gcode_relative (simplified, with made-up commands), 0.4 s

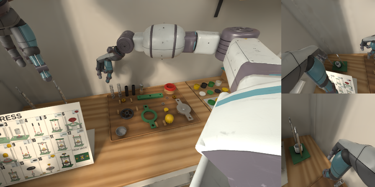R 719 -411 224, 0 32 -95, 100 -1 0, 25, tips 21 26 153, 22 89 155, 9 54 93. L 618 -133 455, 0 -1 -100, -100 1 0, 119, tips 22 14 152, 30 -130 154, 6 -130 154. Base. Head -52 42. Camera 181 -66 638, 46 -59 -66, -79 -62 0

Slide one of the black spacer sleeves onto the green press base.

T1 G91 G1 X-33.6 Y-49.9 Z-6.0 A3.5 B0.0 C-19.0 S24.8
